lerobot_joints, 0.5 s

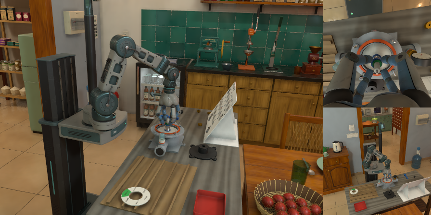R joints 46 -92 14 113 -1 54 4, 413 137 136, -1 0 -100, 73 68 0, 40, tips 0 -30 157, 29 0 157, 0 29 157, -29 0 157. Torso joints 581. Base. Camera 816 -1187 705, -30 89 -34, 94 33 3
{"j1.pos": 45.5, "j2.pos": -92.1, "j3.pos": 13.7, "j4.pos": 112.8, "j5.pos": -0.8, "j6.pos": 53.7, "j7.pos": 4.2, "grip.pos": 25, "thumb_x.pos": 0.0, "thumb_y.pos": -29.8, "thumb_z.pos": 157.2, "index_x.pos": 28.9, "index_y.pos": 0.0, "index_z.pos": 157.1, "middle_x.pos": 0.0, "middle_y.pos": 29.0, "middle_z.pos": 157.1, "ring_x.pos": -29.4, "ring_y.pos": 0.0, "ring_z.pos": 157.3, "t1.pos": 580.8, "forward.pos": 0.0, "left.pos": 0.0, "turn_left.pos": 0.0}

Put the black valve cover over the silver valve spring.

{"j1.pos": 42.6, "j2.pos": -81.8, "j3.pos": 17.0, "j4.pos": 102.6, "j5.pos": -0.1, "j6.pos": 60.7, "j7.pos": -5.7, "grip.pos": 42, "thumb_x.pos": 0.0, "thumb_y.pos": -43.7, "thumb_z.pos": 157.1, "index_x.pos": 43.2, "index_y.pos": 0.0, "index_z.pos": 157.0, "middle_x.pos": 0.0, "middle_y.pos": 43.3, "middle_z.pos": 157.1, "ring_x.pos": -43.7, "ring_y.pos": 0.0, "ring_z.pos": 157.2, "t1.pos": 580.8, "forward.pos": 0.0, "left.pos": 0.0, "turn_left.pos": 0.0}
